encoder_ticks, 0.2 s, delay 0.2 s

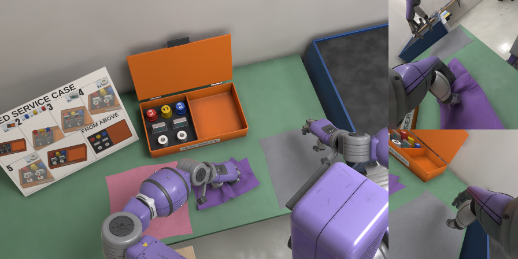R joints 113 79 -117 138 37 -60 75, 394 -251 108, 2 0 -100, 100 2 2, 44, tips 15 29 124, 21 88 125, 4 88 125, -10 40 66. L joints 99 41 -112 103 106 -33 -47, 401 45 15, 1 -2 -100, 5 100 -2, 35, tips 14 -16 124, 21 -66 125, 4 -67 125, -12 -66 121. Torso joints 493. Base. Camera 69 255 1300, 39 -13 -91, -38 -93 -3
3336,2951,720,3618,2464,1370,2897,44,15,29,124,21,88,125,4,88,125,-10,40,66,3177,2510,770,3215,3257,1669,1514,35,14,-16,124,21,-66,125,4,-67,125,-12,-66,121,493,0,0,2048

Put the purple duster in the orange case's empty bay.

3337,2950,721,3617,2465,1370,2897,44,15,29,124,21,87,125,4,88,125,-10,40,66,3171,2511,772,3212,3262,1670,1506,21,15,-24,124,21,-58,125,4,-60,125,-12,-60,121,493,0,0,2048
